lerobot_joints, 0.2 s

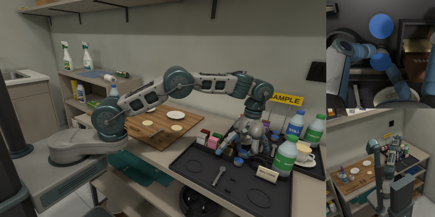R joints 48 3 54 48 3 79 -98, 491 -534 900, -1 0 -100, 71 70 -1, 28, tips 0 -23 157, 107 0 151, 0 24 157, -106 0 151. Torso joints 548. Base. Camera -165 -596 1319, 75 54 -39, 59 -80 3
{"j1.pos": 48.3, "j2.pos": 3.1, "j3.pos": 54.1, "j4.pos": 47.5, "j5.pos": 2.6, "j6.pos": 78.6, "j7.pos": -98.5, "grip.pos": 17, "thumb_x.pos": 0.0, "thumb_y.pos": -22.6, "thumb_z.pos": 157.4, "index_x.pos": 107.3, "index_y.pos": 0.0, "index_z.pos": 151.0, "middle_x.pos": 0.0, "middle_y.pos": 24.5, "middle_z.pos": 157.2, "ring_x.pos": -106.5, "ring_y.pos": 0.0, "ring_z.pos": 150.9, "t1.pos": 547.9, "forward.pos": 0.0, "left.pos": 0.0, "turn_left.pos": 0.0}

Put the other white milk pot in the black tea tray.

{"j1.pos": 48.1, "j2.pos": 3.4, "j3.pos": 54.5, "j4.pos": 48.6, "j5.pos": 2.2, "j6.pos": 77.2, "j7.pos": -97.8, "grip.pos": 8, "thumb_x.pos": 0.0, "thumb_y.pos": -18.5, "thumb_z.pos": 155.9, "index_x.pos": 107.2, "index_y.pos": 0.0, "index_z.pos": 151.1, "middle_x.pos": 0.0, "middle_y.pos": 17.7, "middle_z.pos": 154.8, "ring_x.pos": -106.5, "ring_y.pos": 0.0, "ring_z.pos": 150.9, "t1.pos": 548.0, "forward.pos": 0.0, "left.pos": 0.0, "turn_left.pos": 0.0}
